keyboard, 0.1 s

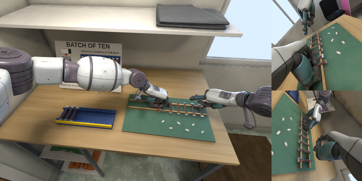R 375 542 431, 10 91 41, -80 -17 57, 0, tips 44 96 117, 40 136 149, 7 50 81. L 132 617 471, 9 100 1, -99 9 -8, 0, tips 24 -46 133, 27 -71 135, 9 -54 90. Base. Head 0 46. Camera 630, 0 72 70, 100 0 0

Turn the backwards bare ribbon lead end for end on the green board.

L> middle 0 -1 -2
